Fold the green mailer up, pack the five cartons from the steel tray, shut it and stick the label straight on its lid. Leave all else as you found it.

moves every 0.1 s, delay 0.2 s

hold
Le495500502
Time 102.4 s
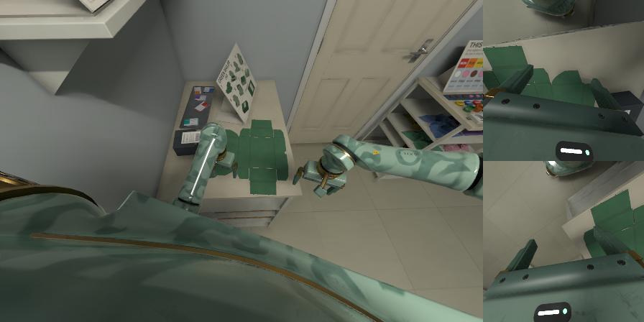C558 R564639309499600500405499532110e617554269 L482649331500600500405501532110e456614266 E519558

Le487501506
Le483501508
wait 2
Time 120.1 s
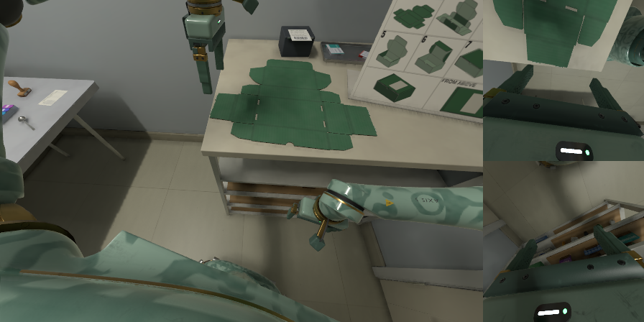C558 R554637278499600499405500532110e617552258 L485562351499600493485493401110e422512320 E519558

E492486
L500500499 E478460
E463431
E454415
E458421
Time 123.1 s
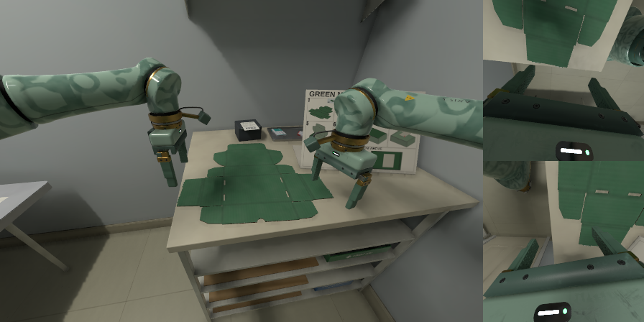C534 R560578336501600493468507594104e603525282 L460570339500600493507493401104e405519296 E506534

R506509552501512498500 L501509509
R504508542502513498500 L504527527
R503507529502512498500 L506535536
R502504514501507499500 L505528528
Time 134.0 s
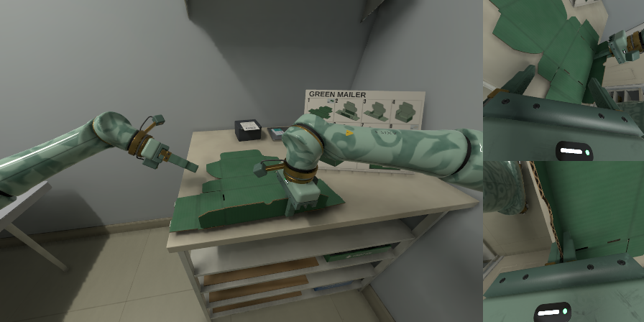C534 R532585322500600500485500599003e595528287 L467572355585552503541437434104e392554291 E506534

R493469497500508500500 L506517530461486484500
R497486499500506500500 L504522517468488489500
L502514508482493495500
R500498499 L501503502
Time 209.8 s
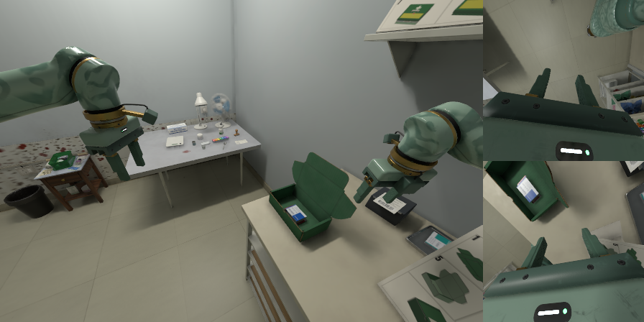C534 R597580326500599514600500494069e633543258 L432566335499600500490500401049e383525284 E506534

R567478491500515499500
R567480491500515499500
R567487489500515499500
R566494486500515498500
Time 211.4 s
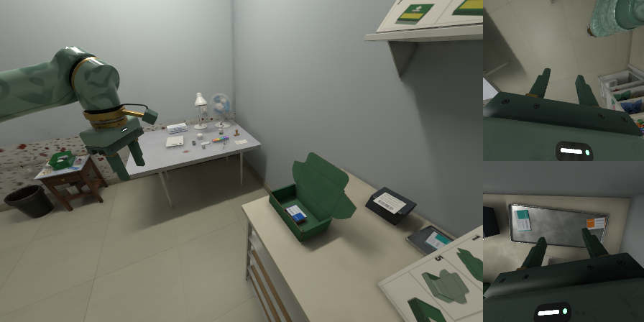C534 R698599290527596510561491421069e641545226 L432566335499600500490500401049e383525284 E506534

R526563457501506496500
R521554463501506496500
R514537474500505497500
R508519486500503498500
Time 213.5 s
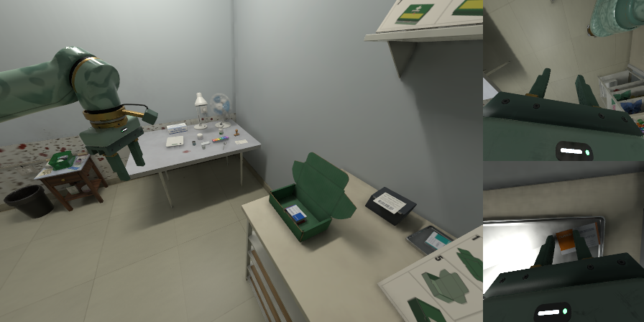C534 R713645269534594507550488414036e639560234 L432566335499600500490500401049e383525284 E506534

R492501512
R491502515
R491502514
R493502511
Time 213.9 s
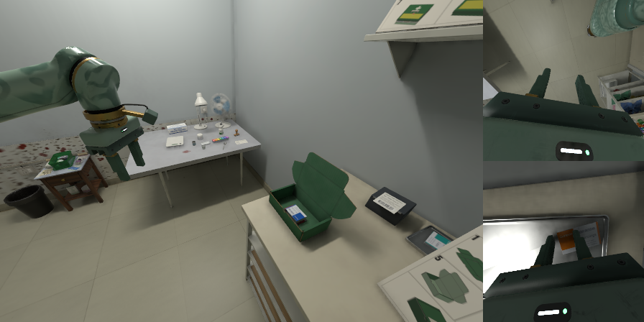C534 R711645273534594506550488414036e639559234 L432566335499600500490500401049e383525284 E506534

R496502506
R498500503
R499495501
R500488498502499501500
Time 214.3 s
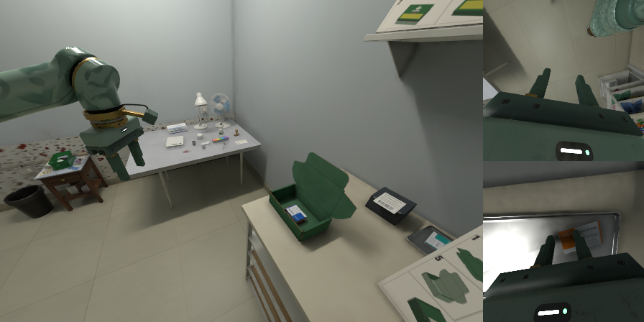C534 R708645276534594506550488414036e639559235 L432566335499600500490500401049e383525284 E506534

R504482483506498503500
R505482470509496506500
R505487476507497505500
R502494491
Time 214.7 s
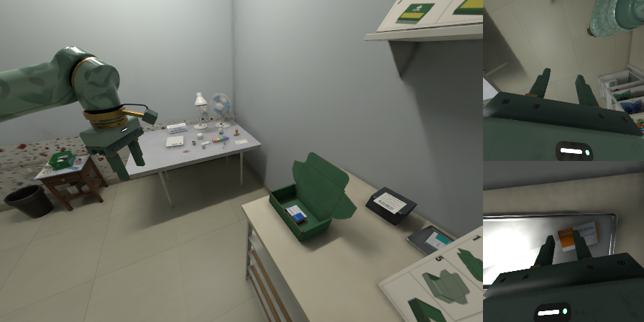C534 R709640272531594512552494415036e640553226 L432566335499600500490500401049e383524284 E506534

hold
hold
hold
hold
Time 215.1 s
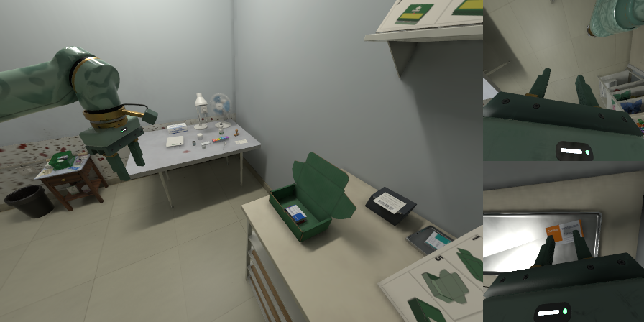C534 R710638268527595517554499416036e640552224 L432566335499600500490500401049e383525284 E506534

R501500499
R500500498
hold
R500499499
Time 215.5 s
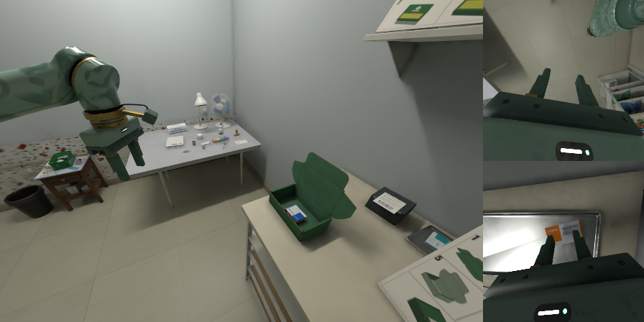C534 R710638268527595517554499416036e640552224 L432566335499600500490500401049e383525284 E506534

R500499500501500500500
hold
R500500500500500500540
R500500499500500500540
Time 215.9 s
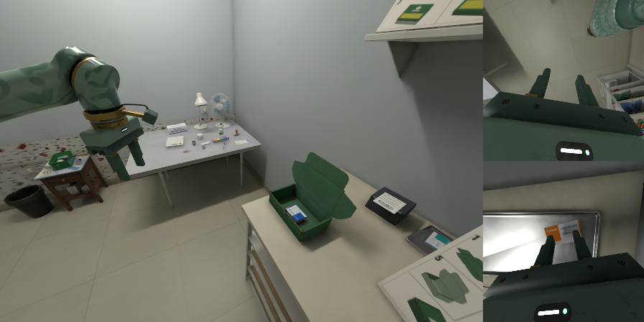C534 R710638268527595517554500416036e640552224 L432566335499600500490500401049e383525284 E506534

R500499500500500500540
R500499500500500500524
hold
R500500499
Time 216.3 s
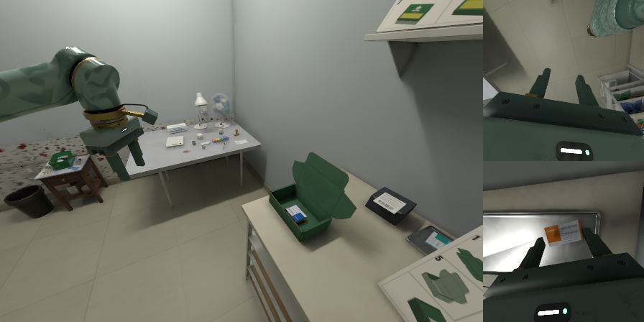C534 R710638268527595517554500416098e640552224 L432566335499600500490500401049e383525284 E506534

R501503500
R503507502500499500500
R503513503
R501519502500499500500
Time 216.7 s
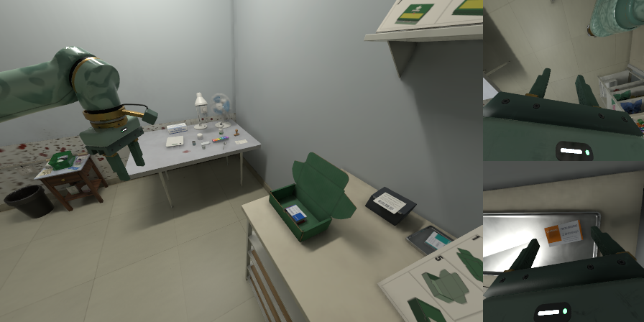C534 R710639268527595517554500416100e640554226 L432566335499600500490500401049e383525284 E506534

R500517501
R500510500
R500504499
hold
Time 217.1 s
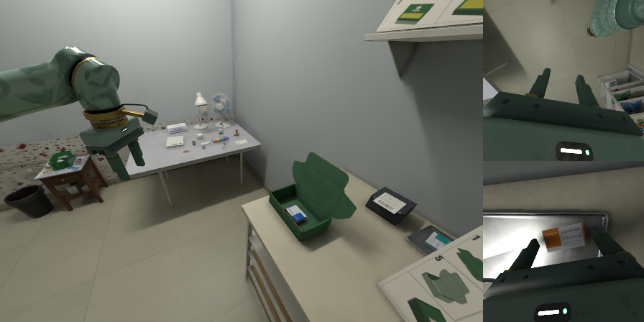C534 R711646269527595518555500416100e639559230 L432566335499600500490500401049e383525284 E506534

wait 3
R500500500
R500500501
hold
hold
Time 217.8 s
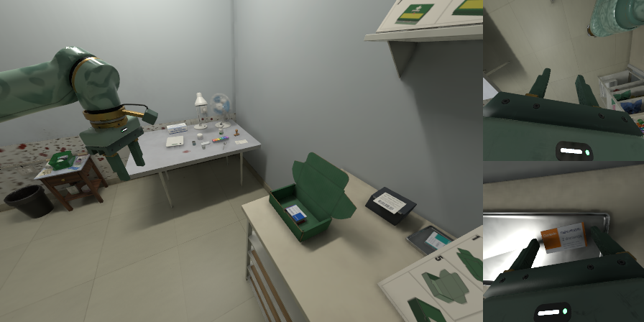C534 R711646269527595518555500416100e639559231 L432566335499600500490500401049e383525284 E506534

hold
R500500500500500499475
hold
hold
hold
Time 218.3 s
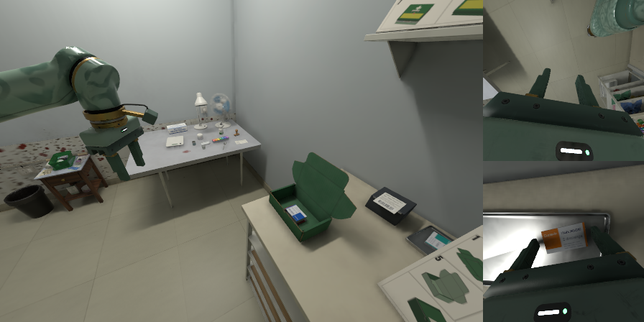C534 R711646269527594518555500416079e639559230 L432566335499600500490500401049e383525284 E506534

R501493499
R501481499
R500473500
R499470500500500501500
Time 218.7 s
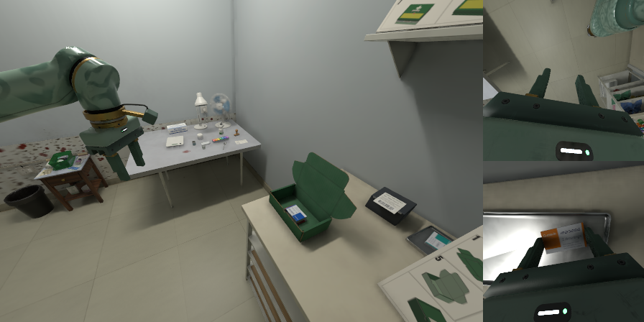C534 R711644269528594518555500416078e640556228 L432566335499600500490500401049e383525284 E506534

R499476500
R500489499
hold
R500500500
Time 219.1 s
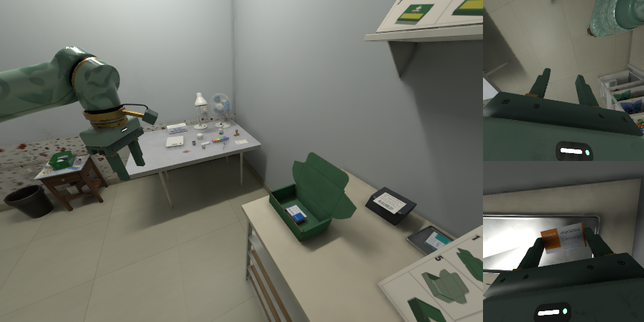C534 R711633269527595518555500416078e641551224 L432566335499600500490500401049e383525284 E506534

hold
hold
hold
R496488506499498500500
R491474514499496501500
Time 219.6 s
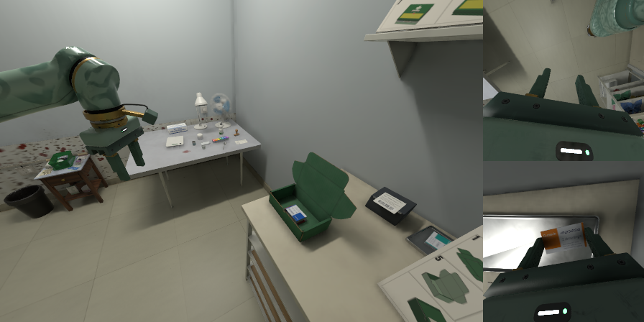C534 R711633269527595518555500416078e640551224 L432566335499600500490500401049e383525284 E506534

R484456525499495502500
R478442533499495503500
R474433539499495503500
R471433543498495503500
